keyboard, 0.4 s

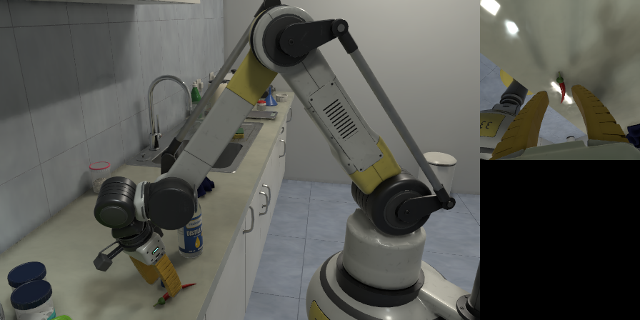R -172 567 713, 21 94 28, -80 0 60, 50. Camera 618, 0 35 94, 100 0 0

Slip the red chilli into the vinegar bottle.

> a3 w5 e1 x1
